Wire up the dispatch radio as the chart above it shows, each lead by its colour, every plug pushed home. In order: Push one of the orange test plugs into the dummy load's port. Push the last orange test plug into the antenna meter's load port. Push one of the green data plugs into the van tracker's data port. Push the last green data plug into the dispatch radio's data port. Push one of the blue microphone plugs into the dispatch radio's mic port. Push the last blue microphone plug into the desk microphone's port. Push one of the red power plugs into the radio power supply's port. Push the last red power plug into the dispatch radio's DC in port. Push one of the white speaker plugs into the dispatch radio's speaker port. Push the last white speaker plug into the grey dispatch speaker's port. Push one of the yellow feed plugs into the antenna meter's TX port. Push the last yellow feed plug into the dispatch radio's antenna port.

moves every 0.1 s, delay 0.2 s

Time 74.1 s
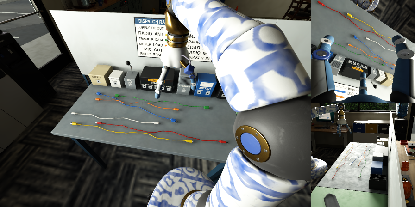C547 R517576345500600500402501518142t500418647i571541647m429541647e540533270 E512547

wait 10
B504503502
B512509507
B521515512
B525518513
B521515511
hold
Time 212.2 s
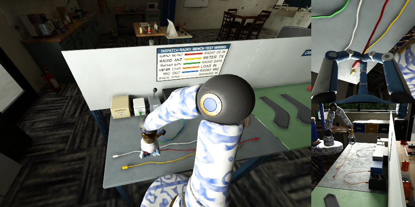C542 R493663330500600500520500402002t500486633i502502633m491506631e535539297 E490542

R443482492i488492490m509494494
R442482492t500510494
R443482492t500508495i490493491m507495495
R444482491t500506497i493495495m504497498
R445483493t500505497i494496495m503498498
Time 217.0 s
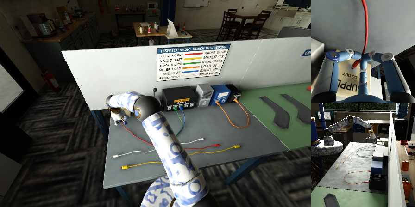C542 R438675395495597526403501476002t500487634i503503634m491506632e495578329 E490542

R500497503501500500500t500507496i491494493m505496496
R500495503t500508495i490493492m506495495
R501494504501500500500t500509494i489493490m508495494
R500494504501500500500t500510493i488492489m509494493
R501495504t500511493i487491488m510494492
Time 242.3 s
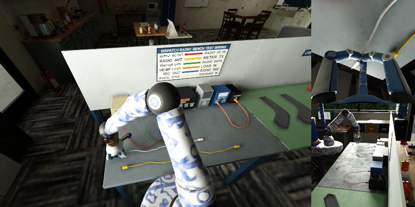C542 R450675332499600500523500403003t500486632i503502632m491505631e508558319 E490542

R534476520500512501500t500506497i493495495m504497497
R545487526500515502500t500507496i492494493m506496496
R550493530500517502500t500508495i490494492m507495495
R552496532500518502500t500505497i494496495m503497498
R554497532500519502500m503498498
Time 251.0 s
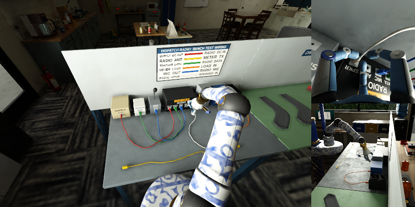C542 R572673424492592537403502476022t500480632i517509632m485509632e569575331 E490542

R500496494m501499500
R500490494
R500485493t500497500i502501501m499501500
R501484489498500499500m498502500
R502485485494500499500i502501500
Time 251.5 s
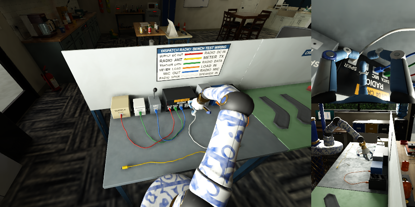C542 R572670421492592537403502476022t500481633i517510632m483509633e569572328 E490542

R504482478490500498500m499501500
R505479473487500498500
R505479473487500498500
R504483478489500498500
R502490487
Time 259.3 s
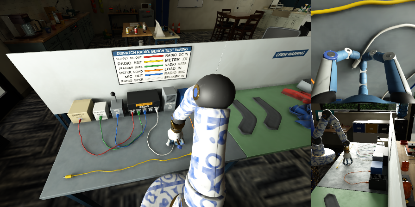C542 R530681355500600500407500536008t500483633i505503633m488507633e538548314 E490542

Rt500508496i493496492m509495494
R500499500t500505497i495497495m506497496
R500490500t500504498m504497498
R500478501
R501467505501498500500
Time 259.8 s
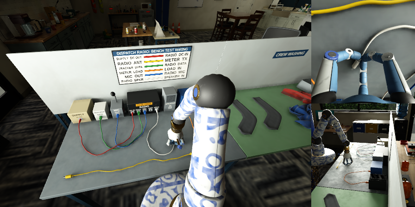C542 R530681355500600500407500536003t500486632i502502632m491506631e538548314 E490542

R501461512502496500500t500504498
R501468526504491499500t500505497i494496495m505497497
R502479541506486499500t500506497i493495494m506496496
R502489554508481499500t500507496i491494493m507496495
R503494560510480499500t500508495i490494491m508495494
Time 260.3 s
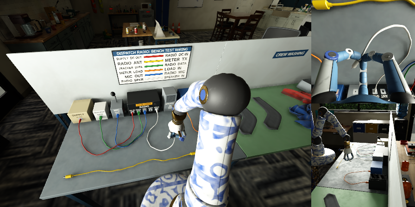C542 R531665361500600504405499530003t500486632i502502632m491506631e539543305 E490542

R503498561511479499500t500509495i489493491m509494494
R503500559511480499500i489493490m510494493
R503504550509484499500
R501508539507488499500i488492490
R500511529505492500500
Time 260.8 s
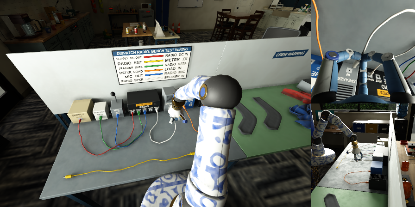C542 R531662388498599517400498498001t500486632i502502632m492505631e543550316 E490542

R499514522504496500500
R499518516502498500500i490493491m508495494
R498520514i488493490m509494493
R498520512i490493491m508495494
R498517510t500506497i493495495m505497497
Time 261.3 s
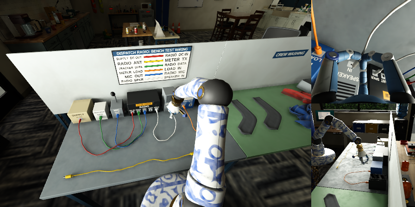C542 R531668406495597525402500482001t500486633i502502633m492505631e546559326 E490542

R499510506t500505498i494496496m504498498
R500504502
hold
Rm505497497
R500499501
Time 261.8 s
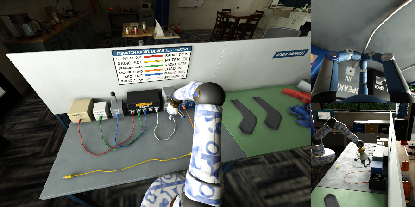C542 R530676410495597525402500481002t500486633i502502633m491505632e545565331 E490542

R500495503497499499500
R500492506493498498500i493495495
R499494505494498498500
hold
Rt500506496i493495494
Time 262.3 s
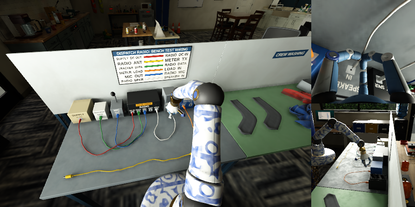C542 R530674412496598521402500480002t500486633i502502634m491506632e545566333 E490542

hold
hold
R501499502500500501500
R501499504
R500501505
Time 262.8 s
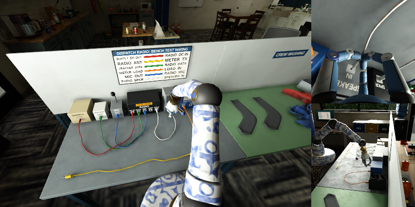C542 R530674412497598518402501479002t500486634i502502634m491506632e544567333 E490542

R499502504
R498501504
R499501504
R499501504
R499500505
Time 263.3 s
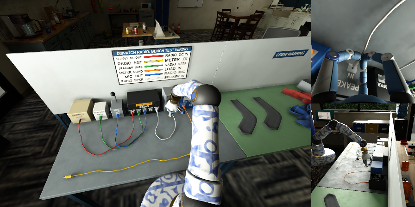C542 R529674414496598518402500479002t500486634i502502634m491506632e545569335 E490542

R499498505501500500500i492495493m506496495
R499496504502500500500t500508495i491494492m507495494
R500495504503500501500i490493491m508494494
R500495504503500501500t500509494i489493490m509494493
Rt500510493i488492489m510493492
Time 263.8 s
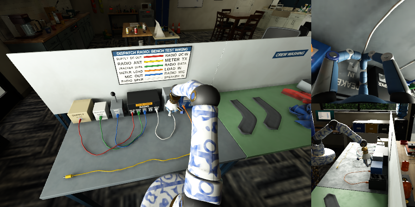C542 R529674416496598520402500479002t500486633i502502634m492506632e544570335 E490542

R499498503501500500500i487492488m511493491
hold
Rt500510493
R499499503501500500500t500512492i485491486m512492489
R499499503504500501500t500513491i484490484m514491488
R499500503507500501500i483490484m514491487
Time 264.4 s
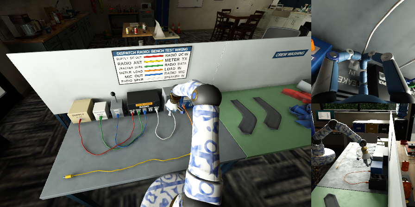C542 R529673416495597522402500479001t500487633i502502633m492505632e545569335 E490542

R499500504508500501500t500513491
R498500506508500501500
R498499507508500502500
R499498508507500502500m514491487
R499498510
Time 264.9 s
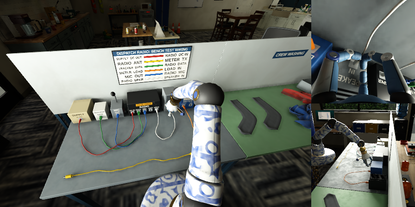C542 R529673417494595530402500479001t500487633i502502633m492505632e545566332 E490542

R498499511
R498500509i484490485m514492488
R497499511i483490484m514491487
R497499512
R500501502500500500500
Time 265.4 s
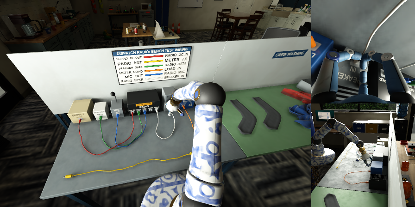C542 R528673419492593537402500479001t500487633i502502633m493505632e546565332 E490542

R499501501
R499501502500500500500i483490485m514491488
Rt500510493i486492488m511493491
Rt500508495i490494492m508495494
Rt500505497i493496495m504497497
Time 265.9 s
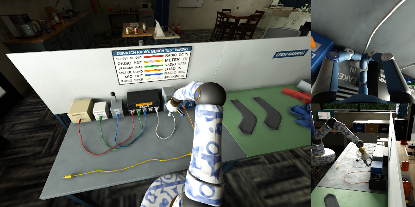C542 R529673418492593537402500479000t500487633i502502633m492505632e546565331 E490542

Rt500505498i494496496m503498498
R499499502501499500500t500503498i497498497m502499498
R499499500t500499499i506503499m497501500
Rt500495499i513506499m493504500
Ri514507500
R500500499t500496500m494504501
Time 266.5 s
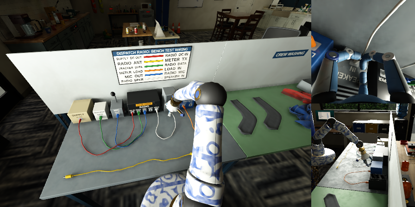C542 R529673418492592538402500479005t500485633i505504632m490506632e546564331 E490542

R500499498m494503501
R499499497i501501500m495502501
R499499495m496501500
R500498495m499500500
R500496495m501499500
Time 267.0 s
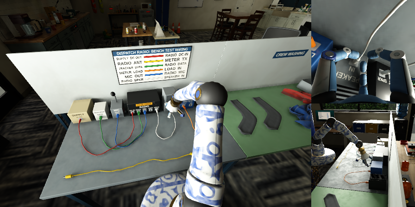C542 R528673416492592538402500478023t500481632i517510633m483510633e546564330 E490542

R500491494
R500485492t500498500i502501500m499501500
R501483488t500496500i504502500m497502500
R503485483t500496500
R506484473499503500500
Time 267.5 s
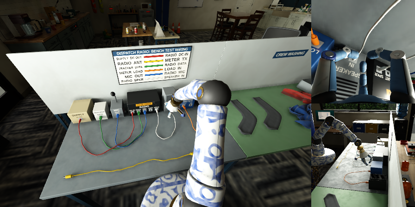C542 R528668413492592538402500478025t500479633i517510633m482510633e546560327 E490542

R509481462497508500500m499501500
R513482452495518501500
R517486446492528502500
R520491444490536502500
R522494443489540503500
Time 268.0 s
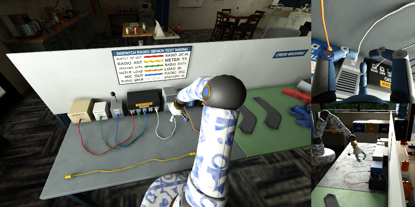C542 R534659395497594535400498497031t500476633i520512633m480512633e544548314 E490542

R522499443489542504500
R523503443490542505500
R523509444491541506500
R523514445491541508500
R523518447492539508500
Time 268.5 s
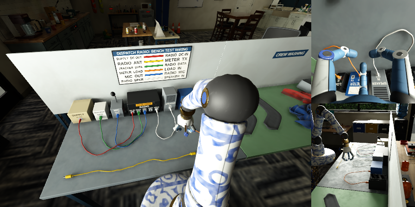C542 R546658365509598516423497563031t500476633i521512633m480512633e538540298 E490542

R522520451493537508500
R517522461495529506500
R511523474497519504500
R505522486498510502500
R502520495
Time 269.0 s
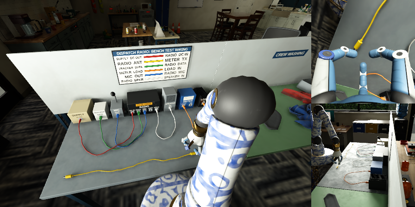C542 R556667342502600503471498596031t500476633i521512633m480512633e541538295 E490542

R501514499
hold
hold
hold
R490502500
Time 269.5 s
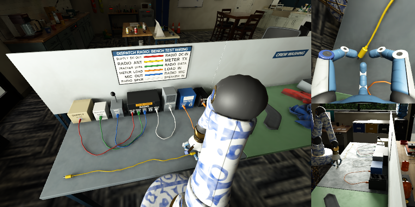C542 R557675338500600501479499598031t500476633i521512633m480512633e544541301 E490542

R482505500499500501500
R485510500
R494513501t500503500i498499500m502498500
R499511501t500506500i496498500m504497500
R500507500m504497500
